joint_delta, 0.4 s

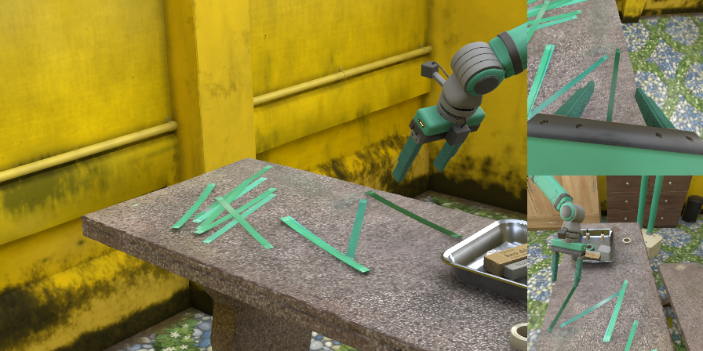R joints 16 93 -115 103 -131 54 80, 684 332 856, 51 25 -82, 46 -89 2, 89. Camera -920 653 1417, 94 -1 -33, -3 -100 -4

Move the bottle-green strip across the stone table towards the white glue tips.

R522528519554515525512501
